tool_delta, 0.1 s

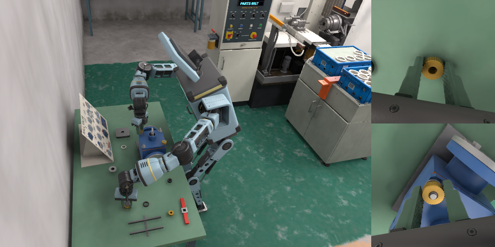R -191 1182 1357, 0 100 0, 45 0 90, 29. L -211 1338 923, -1 100 -1, -100 -1 -1, 28. Base. Camera 1357, 5 63 78, 100 -8 0

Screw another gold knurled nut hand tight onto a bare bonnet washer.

R500501500499499552494 L500500501500500500472 B500500500
